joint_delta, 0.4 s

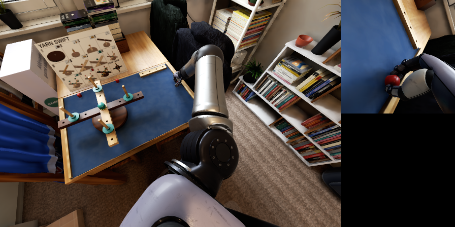R joints 114 58 -8 66 59 -8 -106, 445 -586 25, -6 -16 -98, 96 -28 -1, 18, tips 13 23 104, 20 52 105, 5 54 105, -8 35 48. Torso joints 750. Base. Head -52 59. Camera 92 -56 667, 32 -40 -86, -78 -62 0

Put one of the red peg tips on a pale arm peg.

R738537444702435638445485t501509497i499495499m500496499r500501499 B500500500 E500500
